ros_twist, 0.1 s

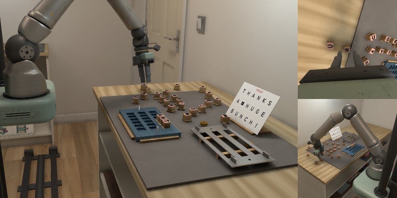R 545 126 65, 9 -25 -96, 33 -90 27, 34. Base. Camera 140 -1156 411, 30 90 -31, 95 -30 3

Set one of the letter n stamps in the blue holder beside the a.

twist: {linear: {x: 0.001, y: -0.004, z: -0.030}, angular: {x: 0.00, y: 0.00, z: 0.00}}
gripper: {position: 0.034}
cmd_vel: {linear: {x: 0.000, y: 0.000}, angular: {z: 0.00}}
